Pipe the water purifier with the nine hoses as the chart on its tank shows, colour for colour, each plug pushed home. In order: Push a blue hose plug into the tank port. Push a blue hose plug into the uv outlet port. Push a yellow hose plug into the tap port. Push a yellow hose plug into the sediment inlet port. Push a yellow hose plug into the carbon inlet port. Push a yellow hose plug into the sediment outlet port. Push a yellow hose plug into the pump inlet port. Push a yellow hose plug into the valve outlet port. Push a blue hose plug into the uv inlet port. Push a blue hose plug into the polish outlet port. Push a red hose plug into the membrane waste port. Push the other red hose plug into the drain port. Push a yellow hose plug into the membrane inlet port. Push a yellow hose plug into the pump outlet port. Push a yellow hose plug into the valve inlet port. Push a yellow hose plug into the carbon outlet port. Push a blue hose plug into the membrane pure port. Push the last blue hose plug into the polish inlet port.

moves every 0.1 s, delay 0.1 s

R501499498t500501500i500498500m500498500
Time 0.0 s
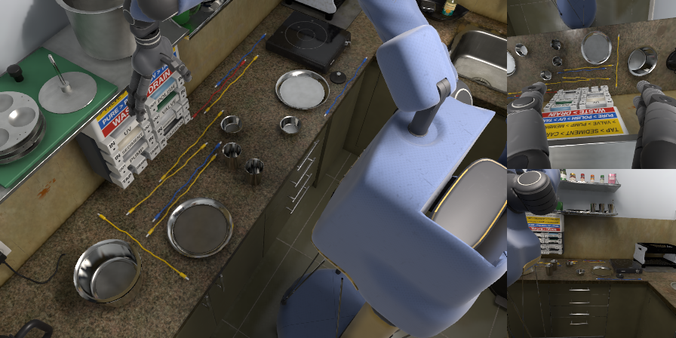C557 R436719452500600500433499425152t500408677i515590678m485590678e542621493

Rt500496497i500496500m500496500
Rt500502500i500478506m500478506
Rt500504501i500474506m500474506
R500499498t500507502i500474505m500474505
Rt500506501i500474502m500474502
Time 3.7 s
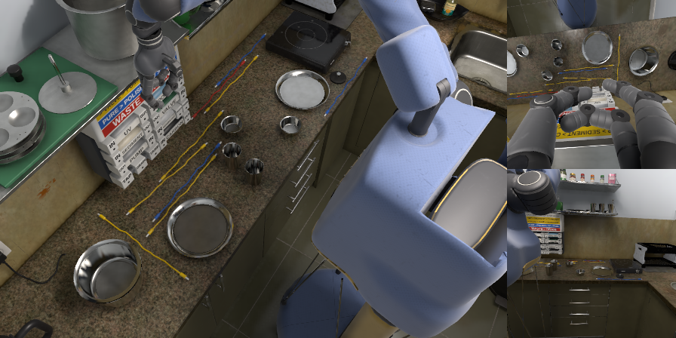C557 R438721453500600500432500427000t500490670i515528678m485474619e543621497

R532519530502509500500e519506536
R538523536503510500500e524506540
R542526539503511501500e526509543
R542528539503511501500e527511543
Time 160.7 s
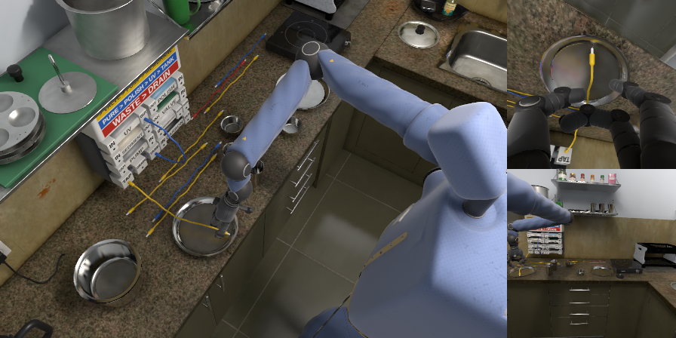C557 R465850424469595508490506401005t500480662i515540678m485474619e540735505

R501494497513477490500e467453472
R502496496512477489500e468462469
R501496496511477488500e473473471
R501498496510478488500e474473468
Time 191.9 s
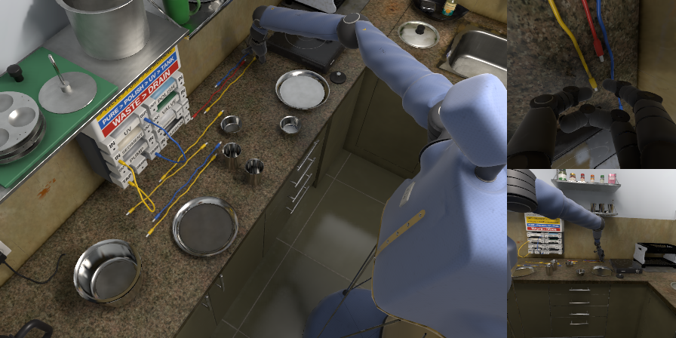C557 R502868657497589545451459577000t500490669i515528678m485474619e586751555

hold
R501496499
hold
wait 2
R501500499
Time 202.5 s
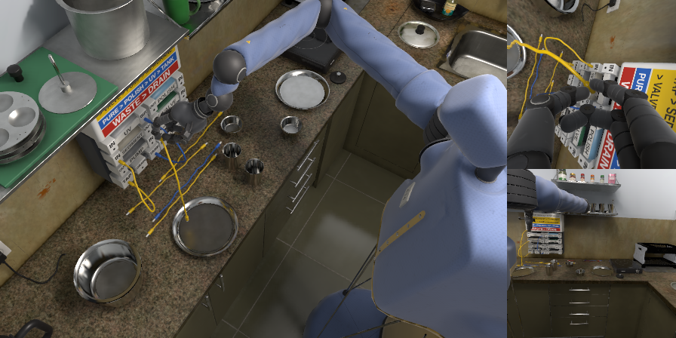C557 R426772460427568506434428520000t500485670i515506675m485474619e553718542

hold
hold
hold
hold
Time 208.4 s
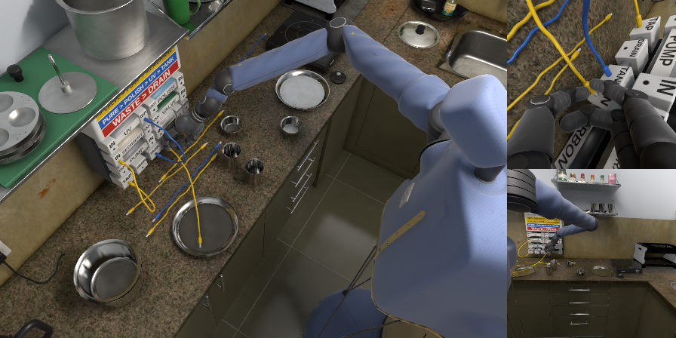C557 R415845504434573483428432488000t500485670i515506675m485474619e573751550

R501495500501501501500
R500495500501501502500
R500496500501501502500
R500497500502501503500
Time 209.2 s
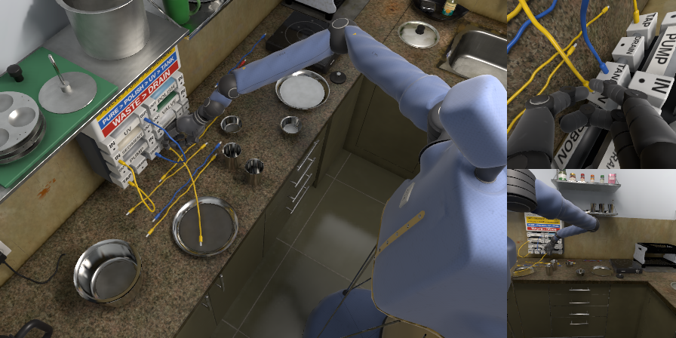C557 R415844505427567491434426487000t500484671i515504674m485474619e577753551

hold
Rt500509498i500500499
Rt500516493
Rt500519491
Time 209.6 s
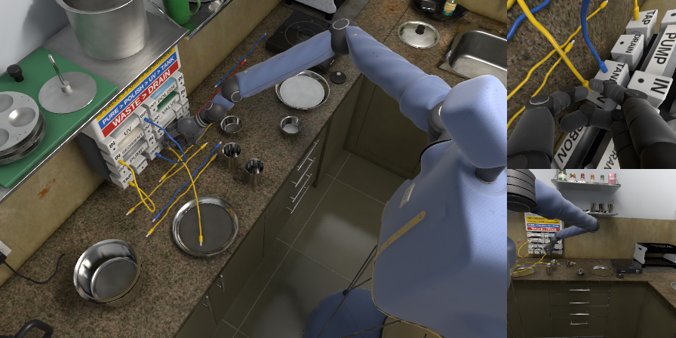C557 R415844505425566492435425486000t500485671i515505674m485474619e577754551

Rt500518491i500496499
Ri500490498
Rt500515492i500485497
R498497500
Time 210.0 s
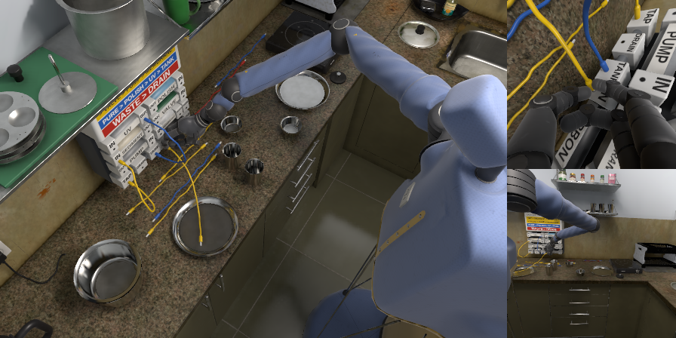C557 R415844505425566493435425486000t500488671i515509675m485474619e577754551

hold
R497498500
R497498500t500504496i500495495
R497498500t500502496
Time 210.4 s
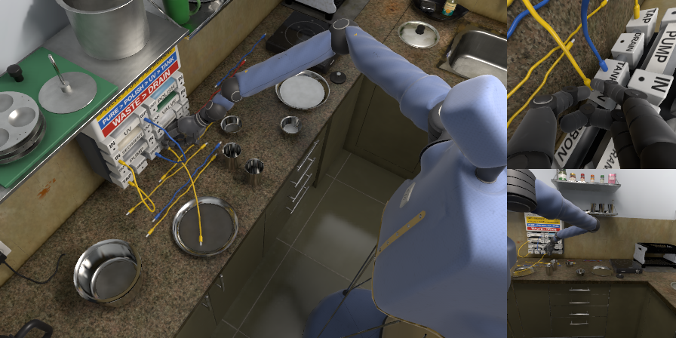C557 R415844506425566493435425486000t500487672i515507676m485474619e577754551

R497498500t500501496i500494494
Rt500504496i500492494
Rt500508495i500490495
Rt500512494i500489497
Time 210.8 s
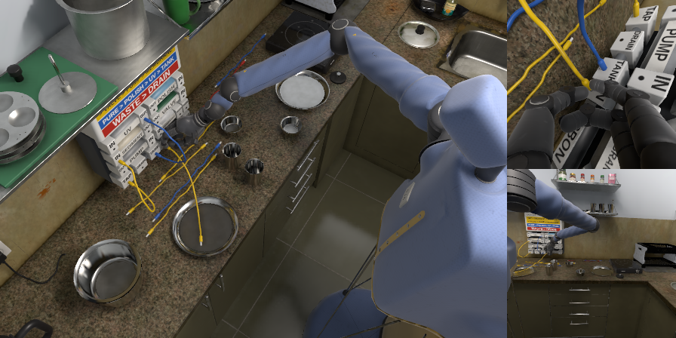C557 R414844506425566493435425486000t500484671i515505672m485474619e576754551

hold
Rt500509497i500498501
Rt500516493i500497501
Rt500502497i500511503
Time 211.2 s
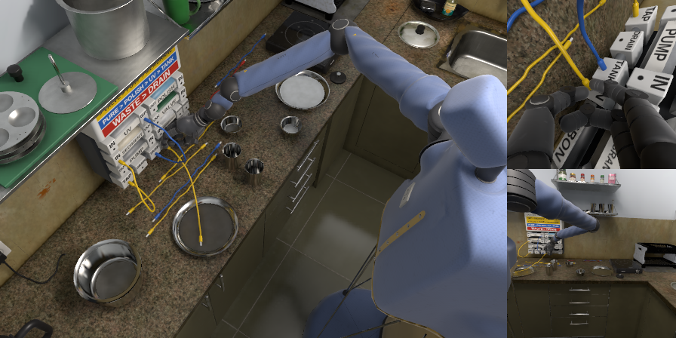C557 R414844506425566493435425486000t500485671i515506675m485474619e576754551

Rt500496497i500515502
Rt500488498i500514501
Rt500487498i500515501
Rt500495500i500518502
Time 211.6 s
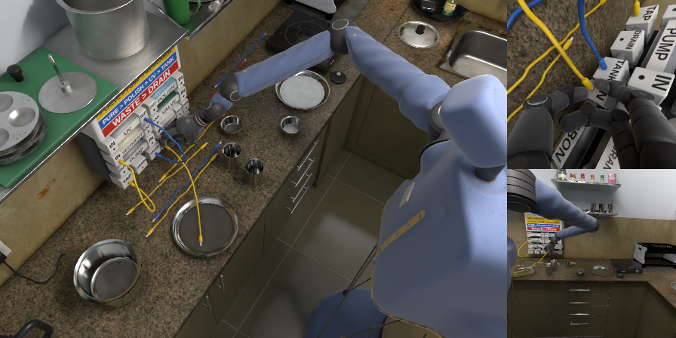C557 R414844506425566493435425486000t500479668i515517675m485474619e576754551

Rt500503502i500521504
Rt500506503i500524505
Ri500521504
Rt500502501i500518504
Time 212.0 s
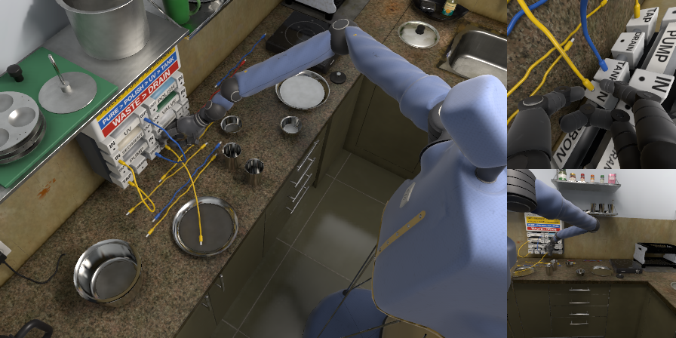C557 R414844506425566492435425486000t500479670i515524676m485474619e577754551

Ri500515504
Ri500512504
Ri500509504
Ri500507504
R498498500500501501500i500507504
R501500498501500503500i500508504
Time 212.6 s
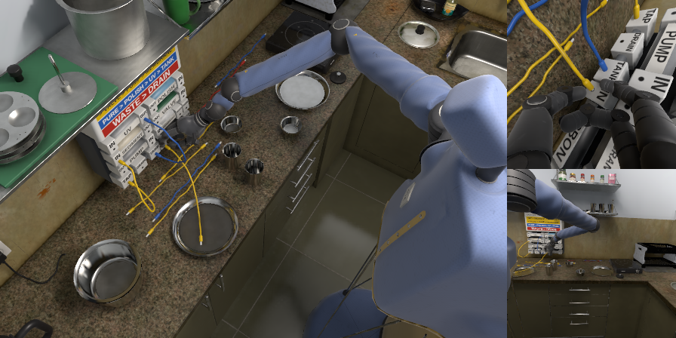C557 R414843506425566492436425486000t500480671i515522677m485474619e577754551

R505503495502499506500i500511504
R510505492504498509500i500512503
R514506489505497510500i500506500
R514504490504497509500t500501500i500496498
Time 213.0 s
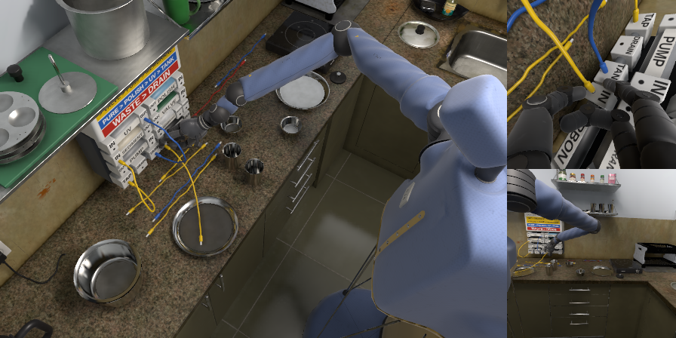C557 R416845504419559493443420481001t500480671i515533681m485474619e583758552

R510502493503498507500t500502499i500493497
R505500496i500493498
hold
Rt500501499
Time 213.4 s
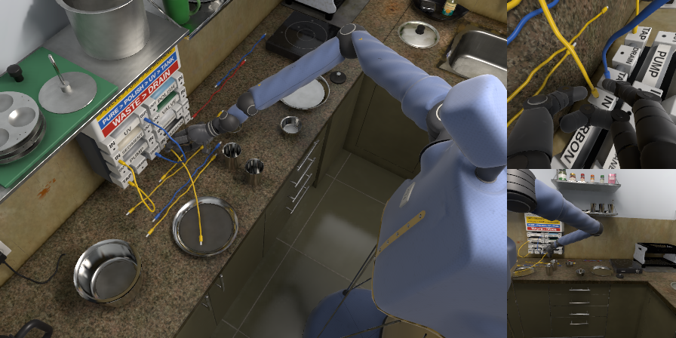C557 R420846502415552493450416477000t500482670i515526678m485474619e585760553

hold
hold
hold
Rt500515498i500481495
Ri500479493
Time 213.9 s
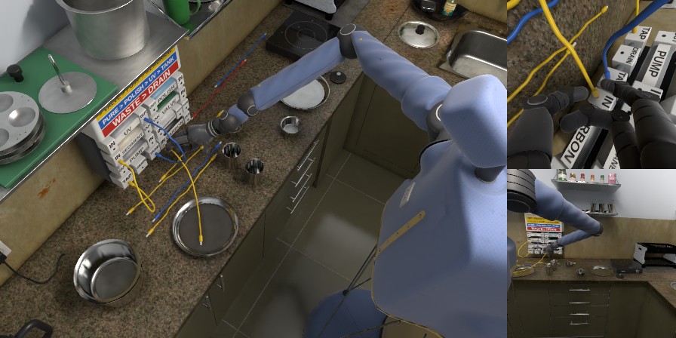C557 R420846502415552493450416477000t500486669i515521677m485474619e586760553

Rt500512499i500480493
Rt500504500i500487494
hold
hold
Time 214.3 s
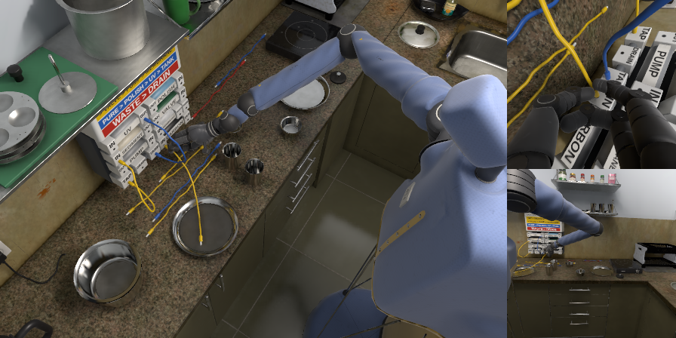C557 R420846502415552493450416477000t500494669i515510675m485474619e586760553

hold
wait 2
R495499502e494499498
R490499505e491499497
R487499506t500504498
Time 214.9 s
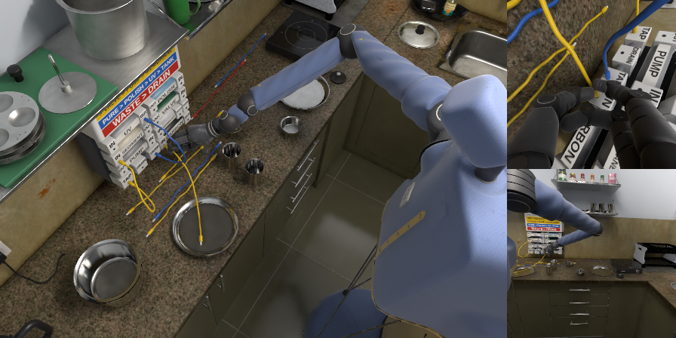C557 R419847502415553493450416477000t500494669i515509674m485474619e584759552

R486498508500500501500t500510493
R485498509t500513492
R484497510t500518490i500483492
Rt500523487i500482491
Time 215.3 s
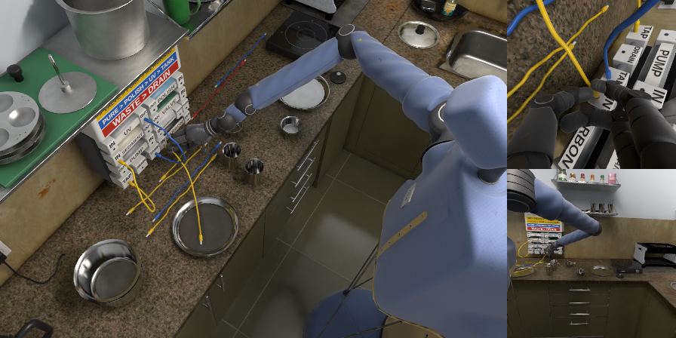C557 R417847503416553491450417476000t500492667i515508672m485474619e583760552

R486496509t500526485
R491496506
R496496503
R498495501t500525485
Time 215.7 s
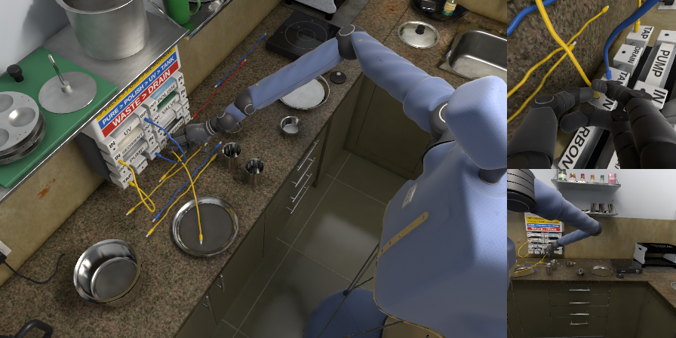C557 R418847503416553491450417476000t500494668i515509672m485474619e584760552

R500495499t500505500i500485495
Rt500508496i500484495
Rt500512492
hold
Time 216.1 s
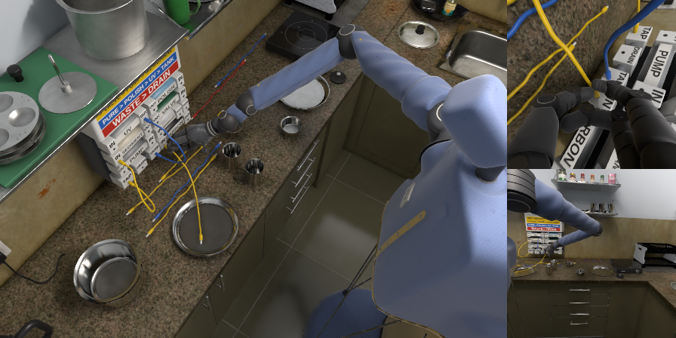C557 R419847502415552492451416477000t500493670i515508673m485474619e585760552

Rt500516491
Rt500518490
R496497502t500519489
R492498504t500520489
R488498506t500521488
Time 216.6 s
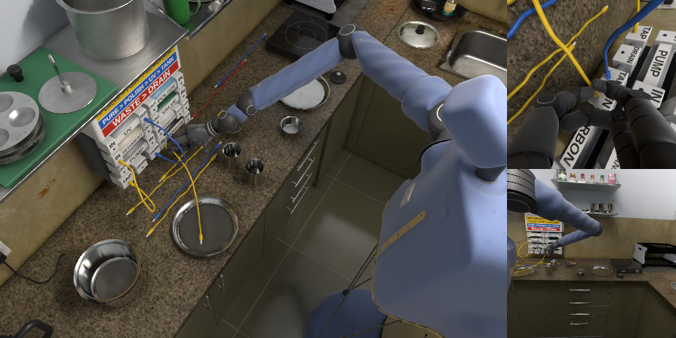C557 R418847502415552492451416477000t500494670i515509673m485474619e584760552

R486497508t500522488e491499497
R484497509e490497497
R483497510t500522487e490500496
R482497510
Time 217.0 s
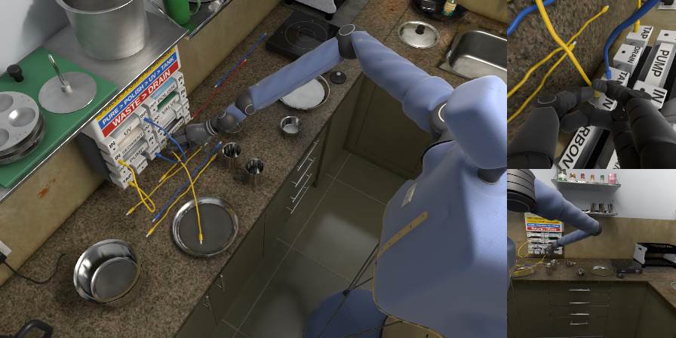C557 R418847503416553491450416476000t500494670i515509673m485474619e583759552

hold
Rt500523487
hold
hold
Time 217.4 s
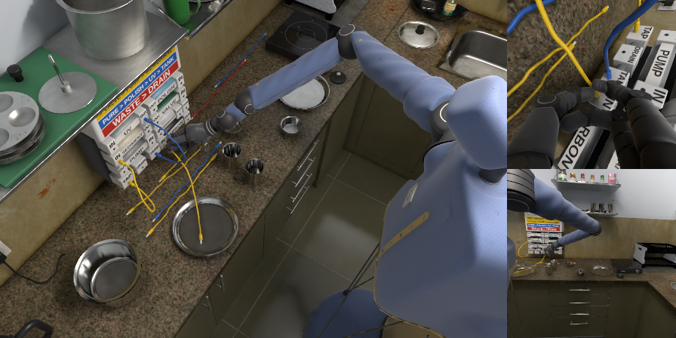C557 R417847503416553490450417476000t500494670i515509673m485474619e583760552

R488496507
R492496504
R496497500
R499497498t500506495
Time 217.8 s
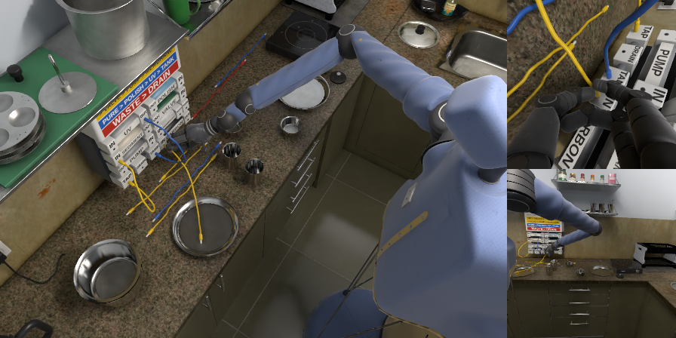C557 R418847503415553491450416476000t500495670i515510674m485474619e584760552

R499497498t500504495
Rt500503496
Rt500507494
Rt500508497
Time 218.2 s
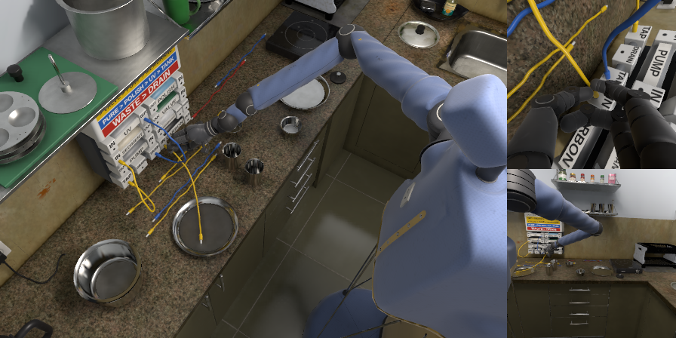C557 R418847502415552492451416477000t500491669i515506673m485474619e584760552

Rt500507498
R496499502t500506499
R492499505
R490499507t500509496
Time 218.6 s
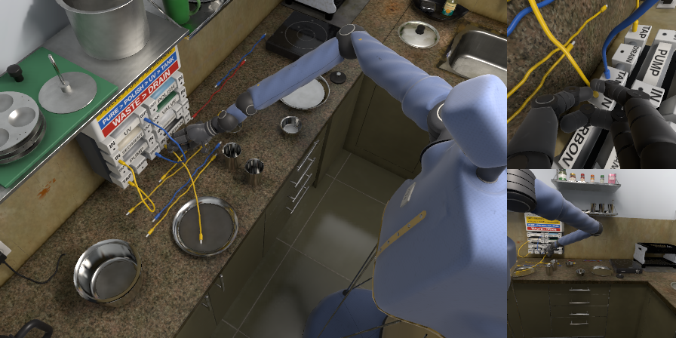C557 R418847503415552492451416477000t500491670i515506673m485474619e584760552

R488499509t500515491
R486498510t500519490
R485498510t500522488
R485498511t500526486
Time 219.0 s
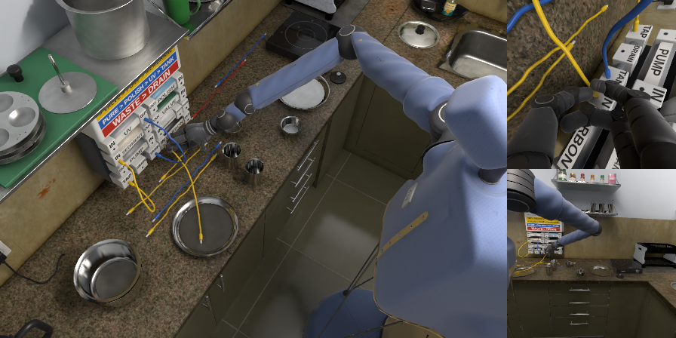C557 R417847503416553491450416476000t500492669i515507672m485474619e583760552

Rt500526485
Rt500526485
Rt500526485
hold
hold
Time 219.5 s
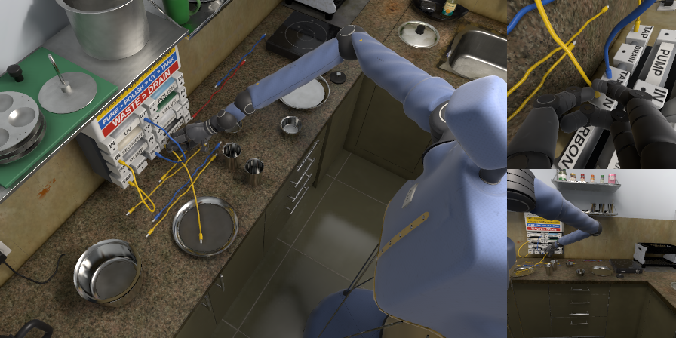C557 R418847503416553490450417476000t500495669i515510673m485474619e584760552

R482496511
R481496512
hold
Rt500505496
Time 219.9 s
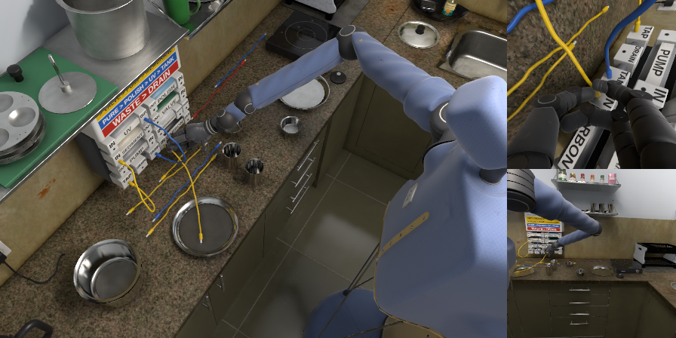C557 R418847503416553490451417476000t500495669i515510673m485474619e583760552

R481496512t500507494
Rt500509494
Rt500516491
Rt500523488
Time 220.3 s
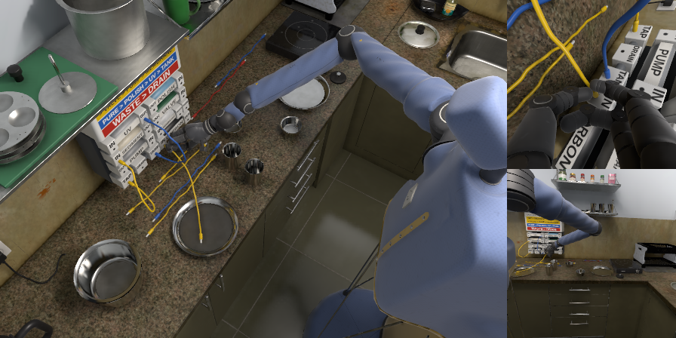C557 R417847503416553490451416476000t500491668i515506671m485474619e583760551

Rt500526486
hold
R484497512
R488497509e495498499
R493497505
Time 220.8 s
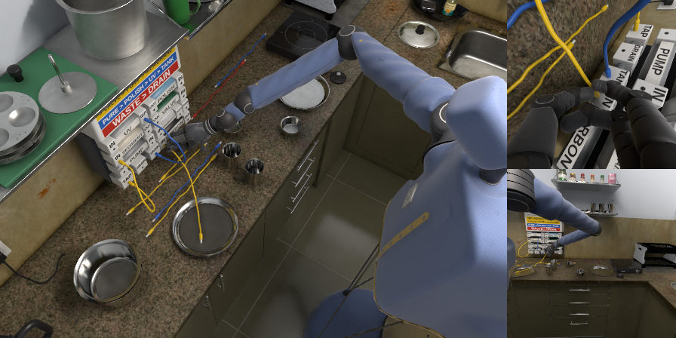C557 R417847504415553491451416476000t500494668i515509672m485474619e583760552

R498498500t500508497
R502498497t500512494
R502498497t500515491
Rt500514491
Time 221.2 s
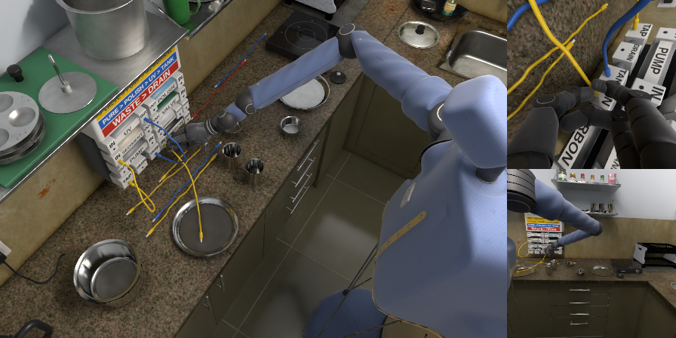C557 R418847503415552492451416477000t500494670i515509673m485474619e584760552

Rt500508496
Rt500505498
Rt500504499
R498500500
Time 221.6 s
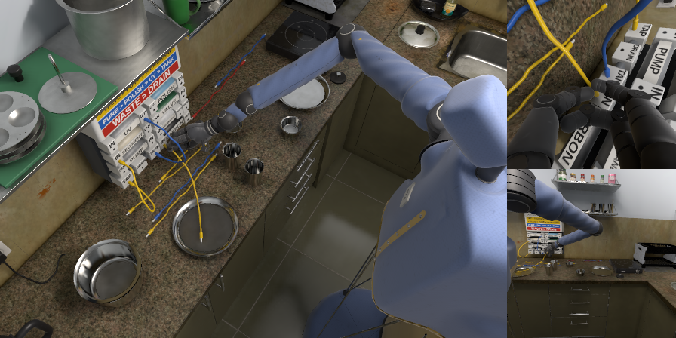C557 R418846503415552492451416477000t500493671i515508674m485474619e585760552

R496500500
hold
R500500498t500507496
R501500497t500510494
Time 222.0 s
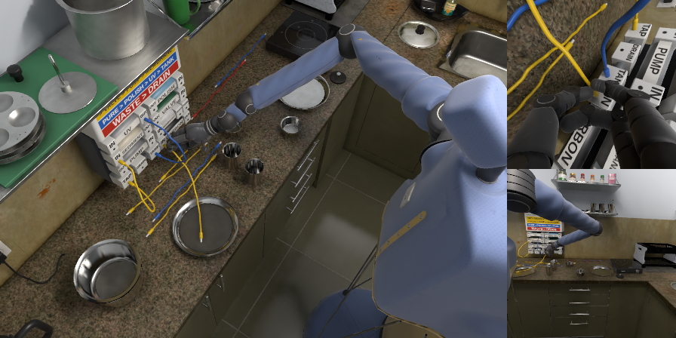C557 R418846503415552492451416477000t500492671i515507674m485474619e585760552

hold
Rt500507496
Rt500506498
Rt500505498
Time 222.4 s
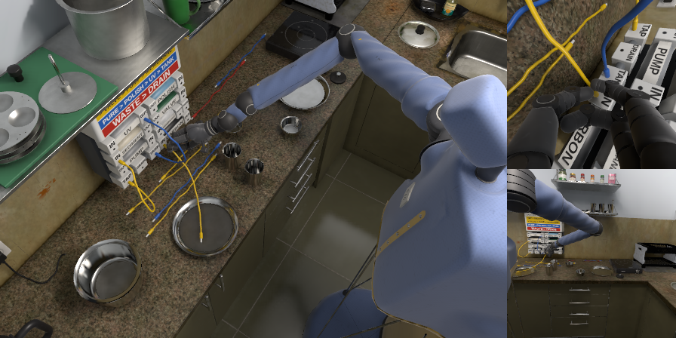C557 R418846503415552493451416477000t500492670i515507674m485474619e585760552

R500500498t500498500i500515505
Rt500498499i500518504
Ri500518504
Ri500512502
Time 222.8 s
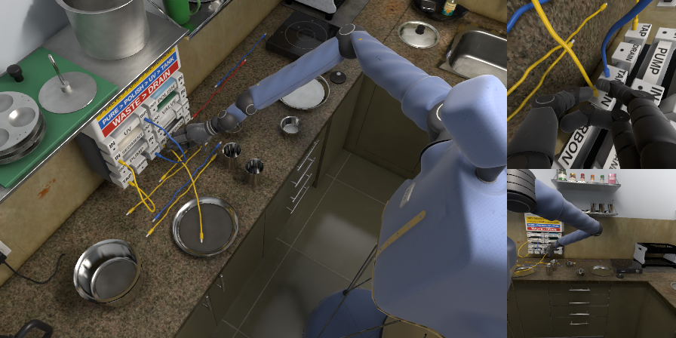C557 R418846503415552493451416477000t500492669i515522677m485474619e585760552

Rt500499500
Ri500504500
hold
hold
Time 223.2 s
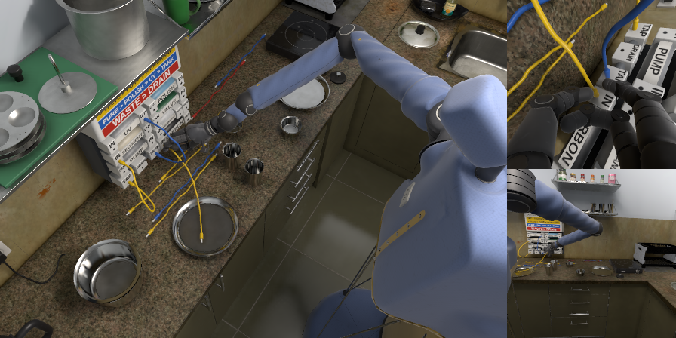C557 R418847503415552493451416477000t500492668i515529678m485474619e585760552

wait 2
R505496500
R510493501
R518486501t500499501
R526480499e521487510
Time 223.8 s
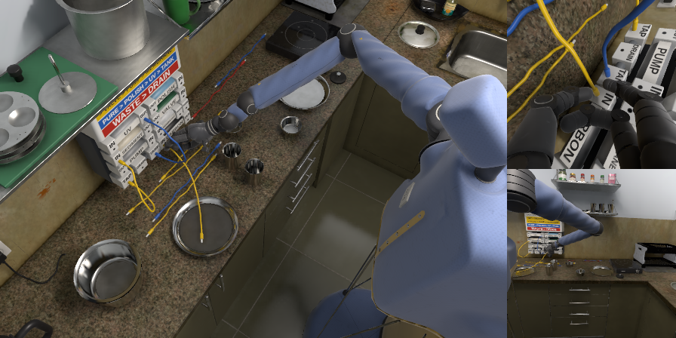C557 R420845503415552493451416477000t500491669i515529678m485474619e588758554

R537477500e531483513
R545479502e540484514
R550480502502499499500e543484513
R548481497504496498500e540483511
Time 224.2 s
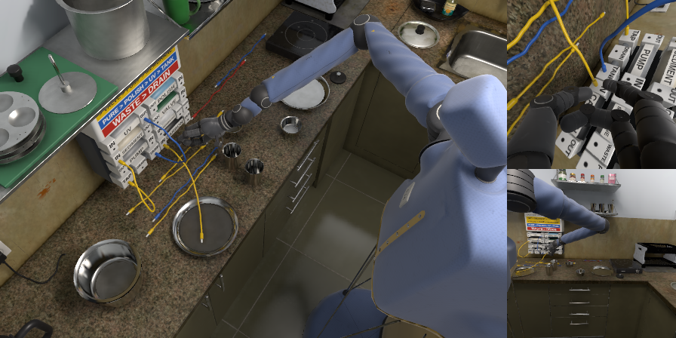C557 R437837504415552493451416476000t500490669i515529678m485474619e604751560

R537487484509491494500e522484507
R526496471514486491500e499486502
R517502463517483489500
R513504463517481488500
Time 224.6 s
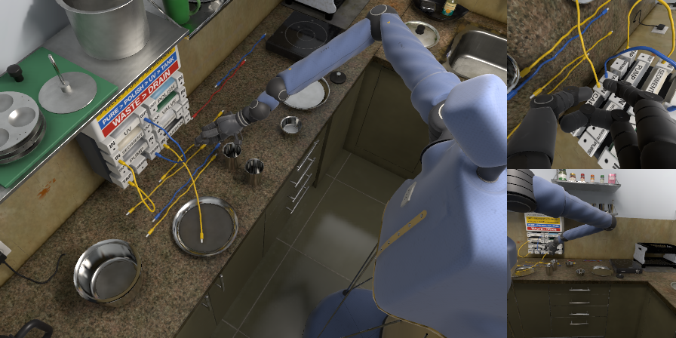C557 R451834497421561490449426457000t500490669i515529678m485474619e607745561

R511505464516480488500
R511506464515479489500
R510506463514479489500
R509506463513478490500e460488490
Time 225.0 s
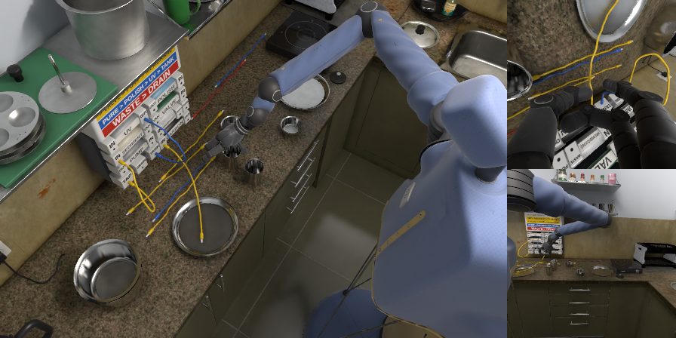C557 R457837482435574485455446428000t500490669i515529678m485474619e594742559

R506506464513477490500e458488489
R505507465512476490500e456490486
R503507466510475490500
R501507468509475490500
